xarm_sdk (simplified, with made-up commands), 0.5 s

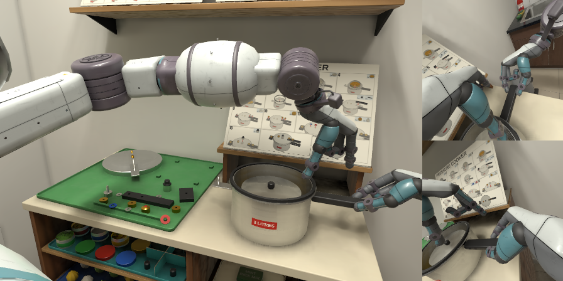R 827 -321 109, -21 80 -57, 97 25 0, 11, tips 22 37 153, 23 81 154, 9 55 78. L 822 -242 178, 0 1 -100, -88 48 0, 85, tips 21 13 152, 22 -130 153, 8 -54 93. Base. Camera 137 -352 455, 79 52 -32, 56 -83 1
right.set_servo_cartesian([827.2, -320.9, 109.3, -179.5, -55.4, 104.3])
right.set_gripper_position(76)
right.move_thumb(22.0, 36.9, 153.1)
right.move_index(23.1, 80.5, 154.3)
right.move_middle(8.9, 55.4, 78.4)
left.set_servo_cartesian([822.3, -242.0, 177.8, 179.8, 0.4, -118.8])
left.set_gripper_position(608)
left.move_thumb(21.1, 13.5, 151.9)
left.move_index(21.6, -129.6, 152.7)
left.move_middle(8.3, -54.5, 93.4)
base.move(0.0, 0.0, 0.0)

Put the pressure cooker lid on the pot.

right.set_servo_cartesian([827.0, -320.8, 109.2, -179.5, -55.4, 104.3])
right.set_gripper_position(0)
right.move_thumb(25.7, 66.2, 143.0)
right.move_index(28.2, 50.4, 143.1)
right.move_middle(8.9, 55.5, 78.3)
left.set_servo_cartesian([794.7, -164.7, 171.4, 179.5, 0.3, -122.6])
left.set_gripper_position(465)
left.move_thumb(21.2, -0.8, 153.9)
left.move_index(21.4, -114.4, 154.9)
left.move_middle(8.3, -54.8, 92.8)
base.move(0.1, -0.1, 0.0)
